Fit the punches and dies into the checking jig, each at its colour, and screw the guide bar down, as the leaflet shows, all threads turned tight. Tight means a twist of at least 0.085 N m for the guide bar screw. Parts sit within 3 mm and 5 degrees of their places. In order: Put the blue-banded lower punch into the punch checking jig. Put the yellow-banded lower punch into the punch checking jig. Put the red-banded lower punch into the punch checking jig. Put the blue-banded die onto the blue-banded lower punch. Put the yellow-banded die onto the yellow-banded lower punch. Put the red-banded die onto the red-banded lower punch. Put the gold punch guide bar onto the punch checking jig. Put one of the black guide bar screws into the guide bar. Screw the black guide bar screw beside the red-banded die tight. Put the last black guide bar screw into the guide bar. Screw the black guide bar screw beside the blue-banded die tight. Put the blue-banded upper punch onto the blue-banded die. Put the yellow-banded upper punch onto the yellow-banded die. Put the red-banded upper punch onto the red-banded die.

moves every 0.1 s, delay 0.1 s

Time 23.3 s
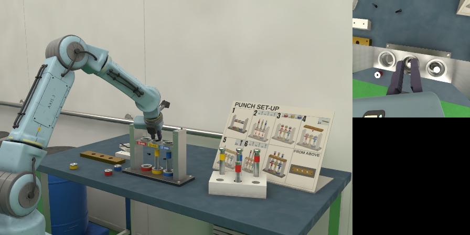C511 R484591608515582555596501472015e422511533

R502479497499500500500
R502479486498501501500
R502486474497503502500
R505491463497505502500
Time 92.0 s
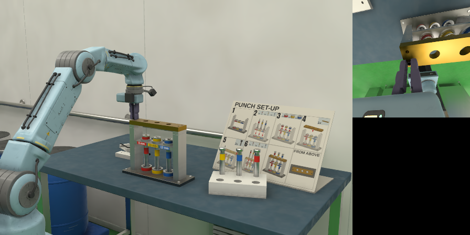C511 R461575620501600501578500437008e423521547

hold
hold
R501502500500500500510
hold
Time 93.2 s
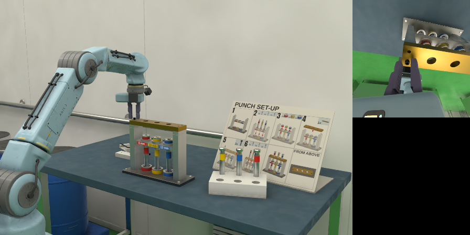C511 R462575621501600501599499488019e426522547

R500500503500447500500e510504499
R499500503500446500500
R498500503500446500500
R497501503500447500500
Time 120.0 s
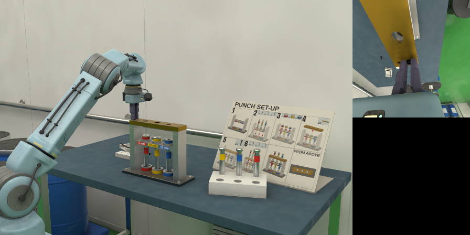C511 R459575620501600501429501430008e443525539

R499501501499551500500e494499503
R499501502500552499500
R500501502500552500500
R500501502500552500500
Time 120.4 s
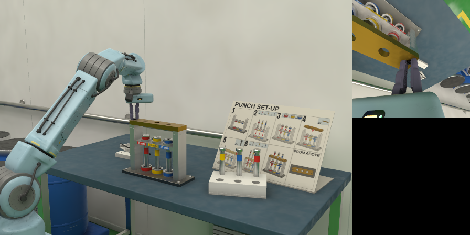C511 R459575621501600501400501490008e441525540

R501501502499552500500
R501501502500552500500e495500504
R501501502500553500500
R502501502500552500500
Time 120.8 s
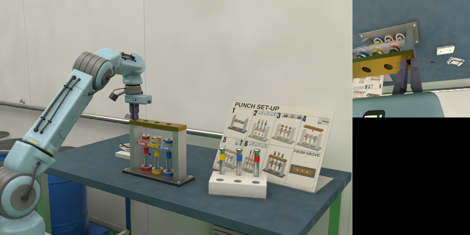C511 R459575621501600501429500570008e437524542

R502501501500553500500
R502501501500554500500
R502501500500553500500
R503501500500553500500e496499502
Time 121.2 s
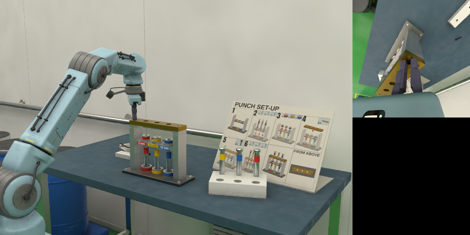C511 R460575622501600501500499600008e433523544

R502501500500552500500
R502501500500552500500
R501501500500552500500
R501501499501553500500
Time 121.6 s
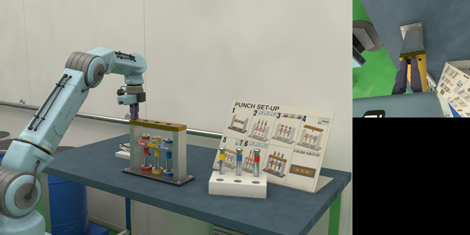C511 R461575622501600500563499578008e432523545

R501501499501550500500
R501501499500531500500
hold
hold
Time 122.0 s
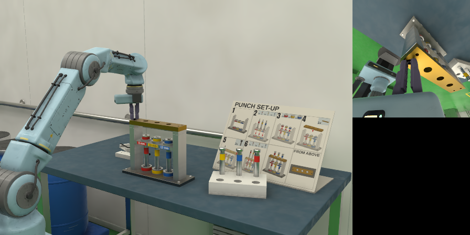C511 R461575621501600500595499531008e428522546

hold
R501501500500500500510
hold
hold
hold
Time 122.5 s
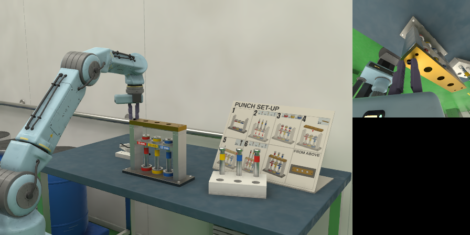C511 R461575621501600500595499531018e428522546

R501500501
R503499501
R503498501
hold
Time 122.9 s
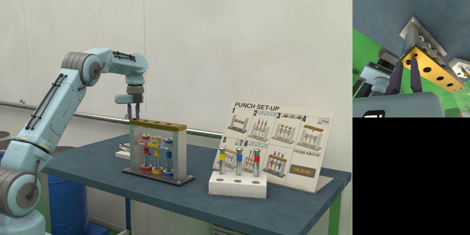C511 R461575621501600500595499531018e429523547

hold
hold
R500493500
R500485501501496499500
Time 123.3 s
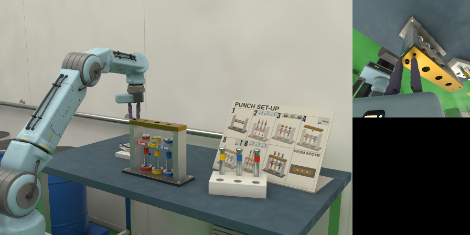C511 R462575621501600500595499531018e429523547

R501483504502481497500
R502486509503464494500e504500497
R504490513504456493500
R504492516504454492500
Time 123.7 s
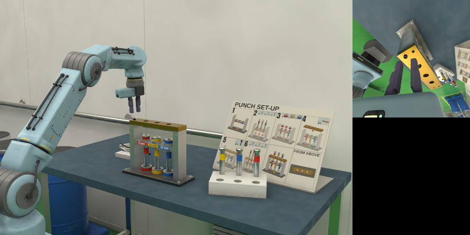C511 R462568624506600505577492563018e429523546

R504495518503454491500
R504497520502455490500
R505499521501456489500
R505500522500456487500
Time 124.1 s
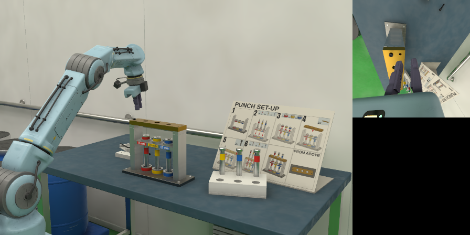C511 R464566632513598515519482597018e431525547

R505501523500455486500
R504502524500456486500
R505502523498457485500
R505504523497458483500
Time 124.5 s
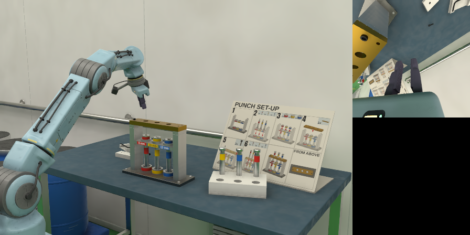C511 R466566642520595526452487586018e432529551

R505505524496458481500
R505506524496458481500
R504509524495458480500
R504510522495459479500e506511506
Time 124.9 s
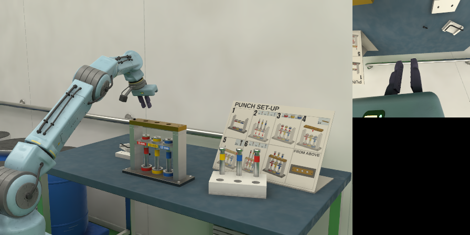C511 R468569652527590535409511541018e433535556

R503513521494460478500
R504516520493461477500
R501521519492462475500
R500524517492463475500
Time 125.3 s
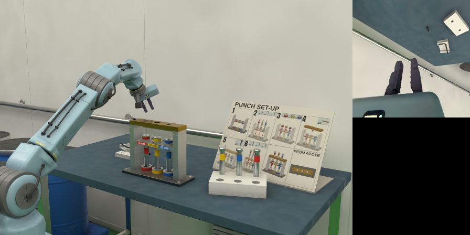C511 R469575661533584544412544482018e435540560

R500529516491463474500
R500532514490464473500
R499533513489466472500
R499535512489466471500
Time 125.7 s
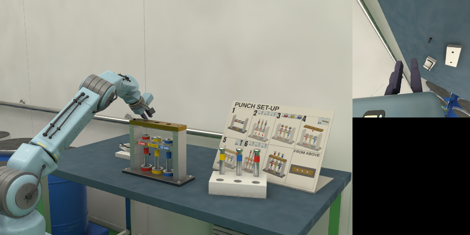C511 R469587668540576552459565436018e436543561

R499536511489467471500e505510504
R500535509488468471519
R500535509486469470500
R500534508485470468500
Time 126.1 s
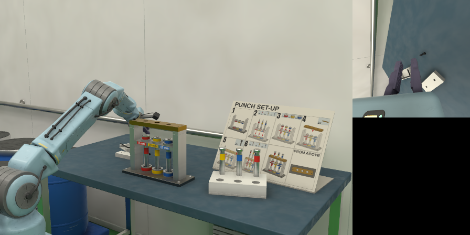C511 R469603673544567560524555420022e438547563

R502530506486472467500
R504527505487473468500
R505523504488477473500
R506518503491484480500
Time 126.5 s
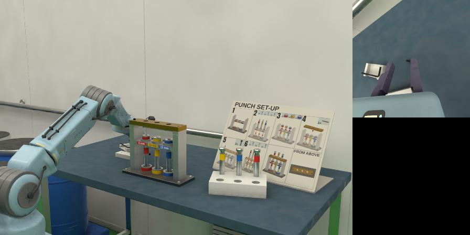C511 R470616676548557567576510436037e433553569

R503509502496491489500
hold
R500500499500500500500
hold
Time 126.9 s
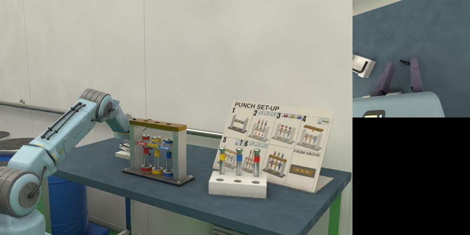C511 R471619676549554568582500442037e433554570

R500500500
hold
Re492499503
Re485497505
Re484498506
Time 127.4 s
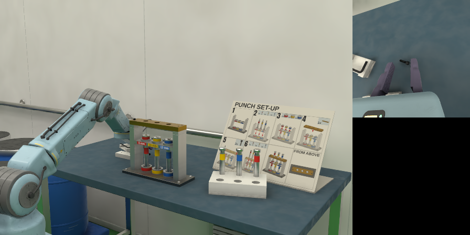C511 R471619676549555568581500442037e429554571

Re486498505
R501500500e486499505
Re489500504
hold
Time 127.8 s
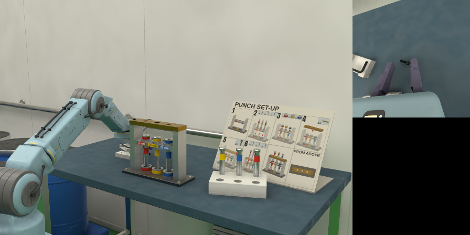C511 R471619676548555568581500442037e425553572

hold
hold
hold
R502510508
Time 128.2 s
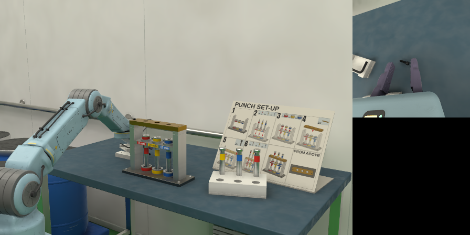C511 R471619676549555568581500442037e424553573

R504519514500499500500
R503520512
R500511505
R498506501
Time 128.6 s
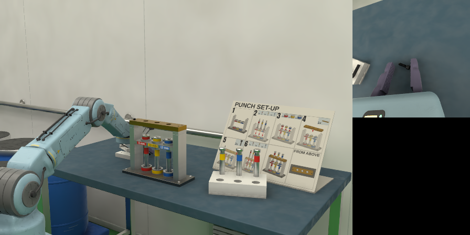C511 R472625681548555569582500443037e426561575

R499506500
hold
hold
R500501501500499500463
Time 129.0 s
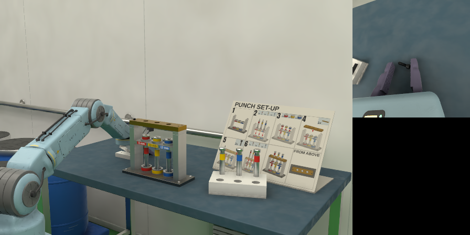C511 R472627681548554569582500443037e425562576

hold
R500501500500500500500
hold
hold
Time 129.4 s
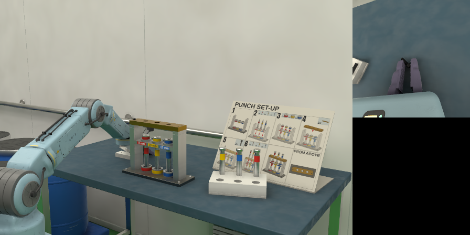C511 R471627681548554569582500443011e425562576

hold
hold
hold
hold
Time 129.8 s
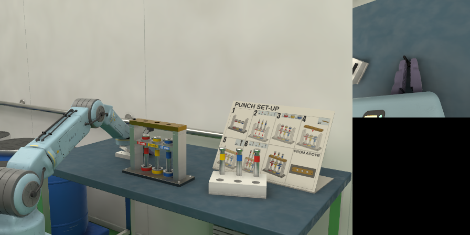C511 R471627681548554569582500443009e425562576

hold
R500491500
R499481500500501502500
R491469498505507513500
R484464494509514525500
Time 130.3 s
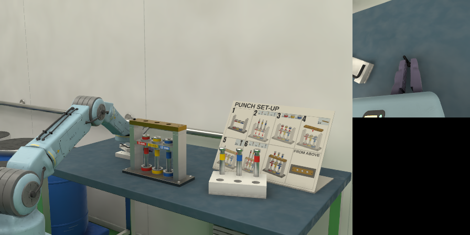C511 R471621681547555569581503441009e426560575

R483460489511517531500
R488458483511518532500
R496458477510518532500
R501459472509519532500
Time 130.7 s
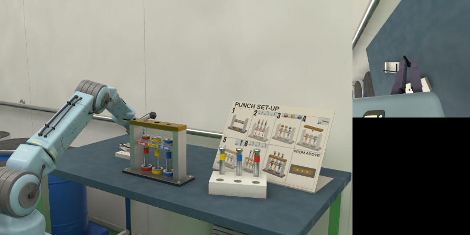C511 R465602673536565567547550427009e433543563

R508461468507520531500
R511463465506521531500
R515465462506522531500
R517467460505522531500
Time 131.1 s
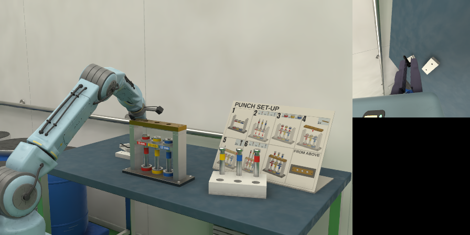C511 R470585658524572565496568427009e442531547

R519470459503522531500
R521473457503522531500
R521477455502523531500
R522480454500524530500
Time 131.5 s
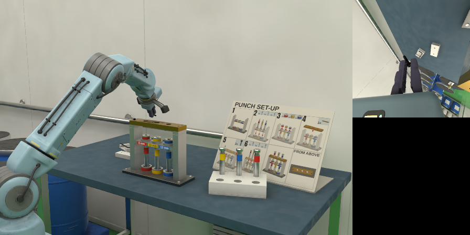C511 R477575643512576563450560437009e447525535

R523483453498524530500
R523487452498524530500
R524490451497525530500
R523493452496525529500e510496472
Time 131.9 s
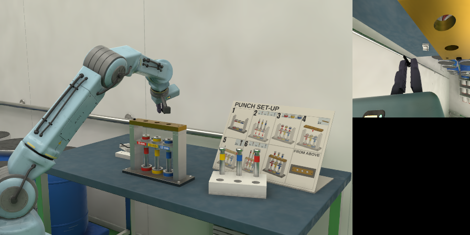C511 R488567620497581559408522466009e452519517

R522496453494525529500
R521499454493525529500
R518502458492525528500
R517505461492524527500
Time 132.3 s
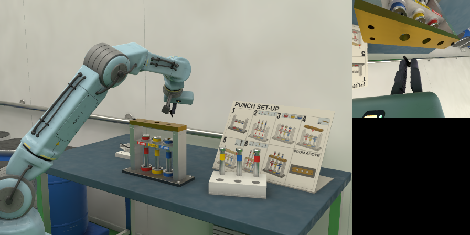C511 R496566601484582555402479503009e455518508

R514506468493520523500
R512506475494516518500
R507504485496509510500
hold
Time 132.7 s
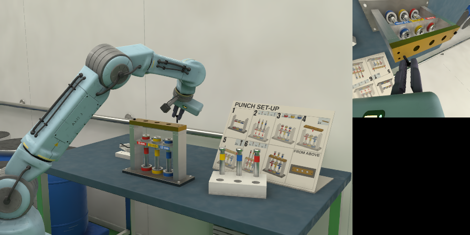C511 R501568590475581553414456527009e457519504

hold
hold
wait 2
R500502499
R500503499500500499500
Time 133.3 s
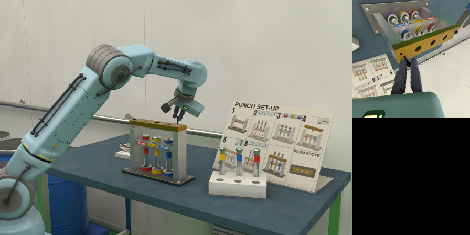C511 R501569590475581553414456527009e457519504

R501503499500500498500
R501503499500500498500
R501504499
R501504499500500499500
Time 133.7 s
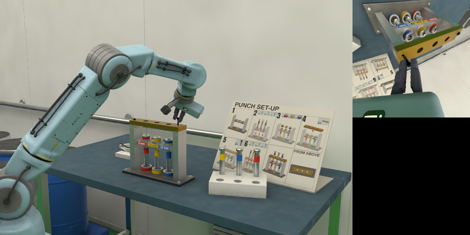C511 R501570590477582553413458527009e457519504

R500504500
R500504500
hold
hold
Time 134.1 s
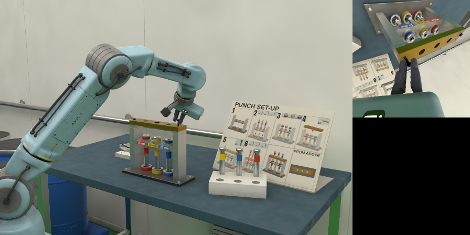C511 R501572590477582553413458527009e457519504

hold
R500501500
R500503500
hold
hold
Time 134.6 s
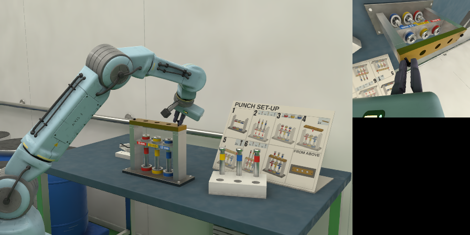C511 R501572590477582553413458527009e458519504

hold
R500500500500500500510
R500500500500500500504
hold
hold
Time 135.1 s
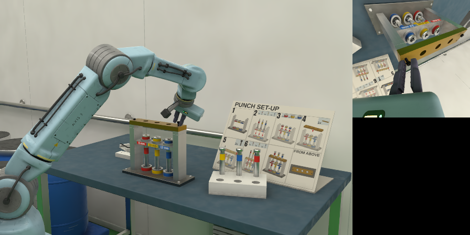C511 R501572590477582553413458527014e458519504

hold
R500499500
hold
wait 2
R500495500
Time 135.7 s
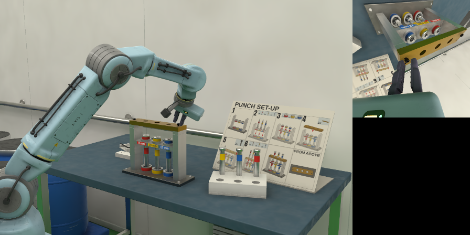C511 R501572590477582553413458527014e457519504

R500491500500498499500
R499492499497488494500
R499497498493478490500
R499500499491473487500
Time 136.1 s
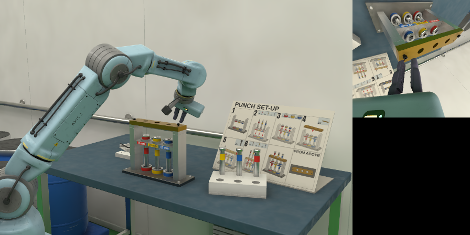C511 R501569589477583550410462521014e457519505

R499501499491472487500
R499503499492472487500
R500505499492472487506
R500505499491472487500
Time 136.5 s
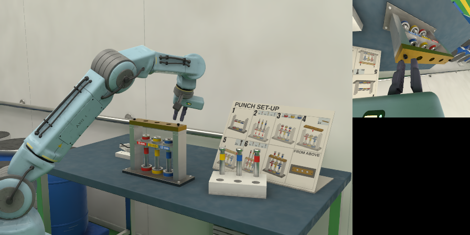C511 R501570589478593529403481486014e459522512

R501505499491472486500
R501505499492472486500
R501504499492474487500
R501504499493478489500
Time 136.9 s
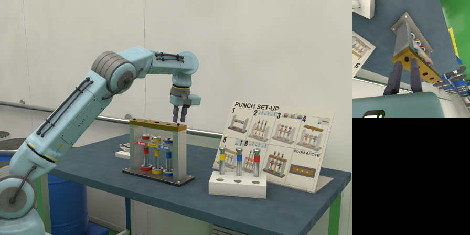C511 R501572588490599509415496448020e457523518

R501503500495483492500
R501502499497490496500
R500501500
hold
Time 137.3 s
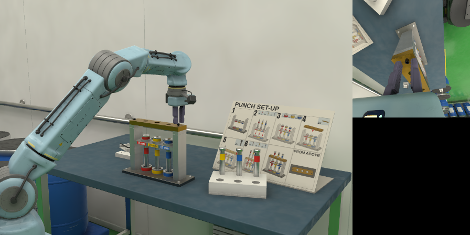C511 R501573588501600500431501428020e455523521

hold
R500503501
R501506502
R502506503
R502503502500500500481
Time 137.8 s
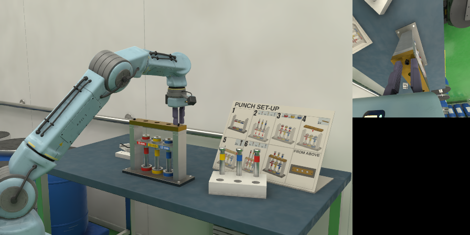C511 R502575589501600500431500428020e456524521

hold
hold
hold
hold
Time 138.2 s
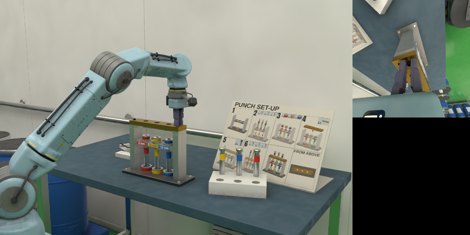C511 R502575589501600500431501428009e456524522

hold
R499500500500504500500
R499500500500521500500
R499500501500540500500
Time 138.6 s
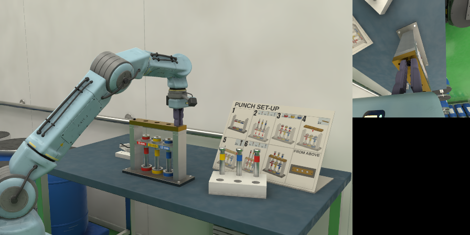C511 R502575589501600500429501429008e456524522

R499500502500549500500e496498503
R499500502500550500500
R500500502500551500500
R500500502500553500500
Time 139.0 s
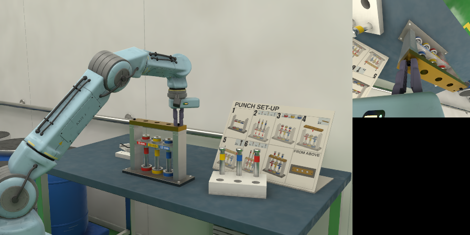C511 R502575590501600501401501488008e454523523

R501500502500553500500
R501500502499553500500
R502500502499553500500
R502500501500553500500
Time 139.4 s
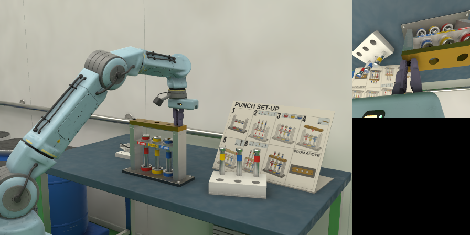C511 R502575591501600500429500570008e450522528

R502500501500552500500e497501504
R503500500500553500500
R503500500500554500500
R503500499500553500500
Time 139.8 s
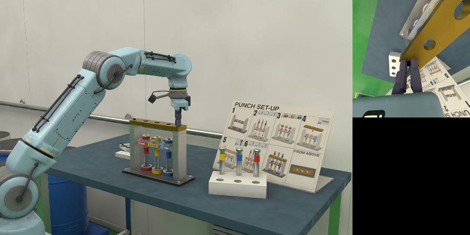C511 R502575591501600500490500600008e449522529

R503500499500552500500
R503500498500553500500
R502500498500553500500
R502501498500553500500
